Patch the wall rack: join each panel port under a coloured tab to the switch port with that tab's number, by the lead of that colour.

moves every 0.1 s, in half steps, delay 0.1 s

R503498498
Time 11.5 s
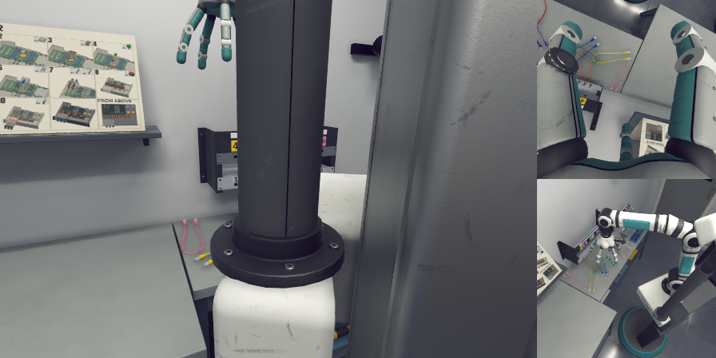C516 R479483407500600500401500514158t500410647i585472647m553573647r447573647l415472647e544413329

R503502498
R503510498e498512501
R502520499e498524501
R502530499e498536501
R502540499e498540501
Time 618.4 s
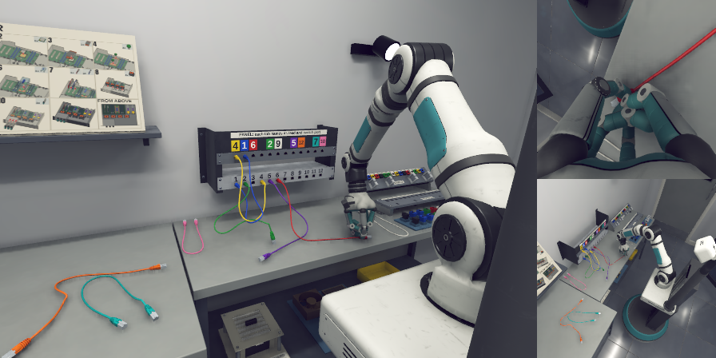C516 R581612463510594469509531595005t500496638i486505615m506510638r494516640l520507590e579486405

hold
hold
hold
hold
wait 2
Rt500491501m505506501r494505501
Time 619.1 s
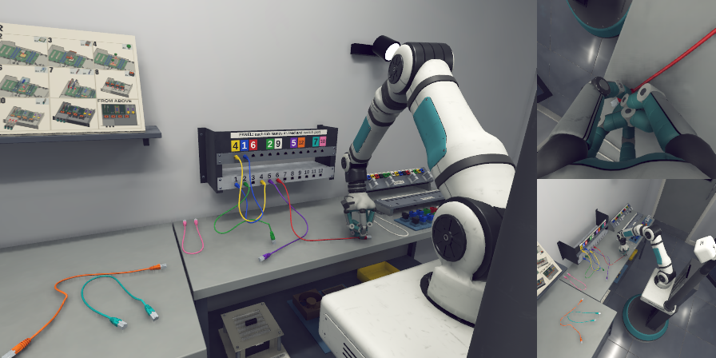C516 R581612463510594469509530595005t500497638i486505615m506510638r494516640l520507590e579486405

Rt500489502m509510506r491504505
Rt500489502m510510506r491501504
Rt500489502m504504505r495497503
Rt500492501m502501503r500495501
Rt500497499m499498502r505496500
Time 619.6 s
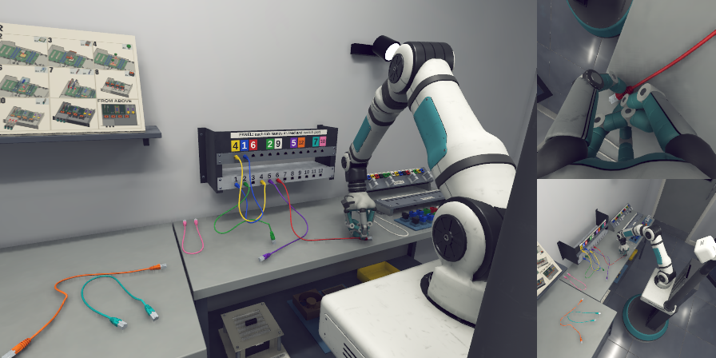C516 R581611463510595469509530595020t500484640i486505615m511515641r486515642l520507590e579486404

Rt500500498m498498501r509499500
R502502496t500502497m498499501r508503501
Rt500502497m499502502r506508502
Rt500502498m501505504r502513504
Rm502508504r500514503
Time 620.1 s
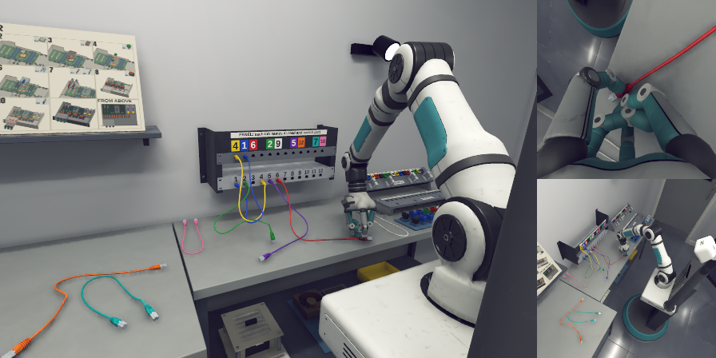C516 R581611463510595469509530595014t500484637i486505615m509512642r495513642l520507590e580486404

Rt500501499m503511505r498511503
Rm504512504r495509502
hold
hold
hold
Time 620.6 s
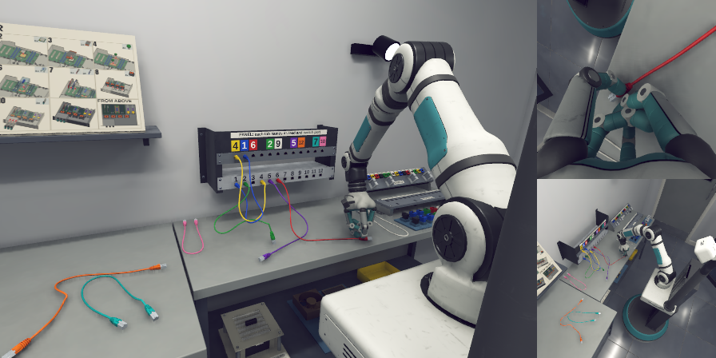C516 R581611463510594469509530595018t500485635i486505615m508514642r494518642l520507590e579486404

Rm503501501r496496502
R500504500498500501500m505501502r495492501
R500494500t500499501m507501503r495489500
R502482499m508503504r496492501
R501470502502500499500m507504504r500501501
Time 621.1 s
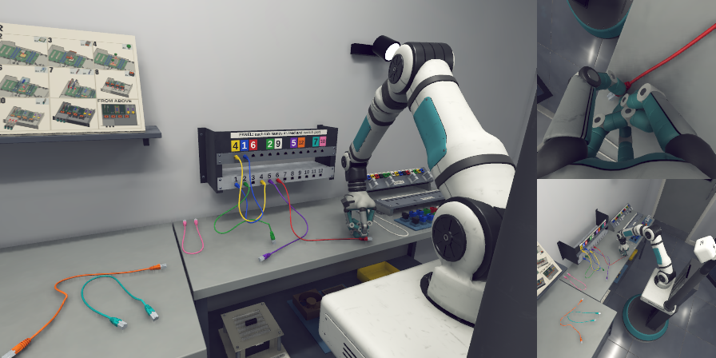C516 R581610463510594468509531595017t500485636i486505615m513515644r488510643l520507590e580486405

R499462506506498498500t500500501m499500502r503505502
R497464509509498496500t500500501m495498501r503505503
R497480507t500500501m494497500
Rt500500501m496497500
hold
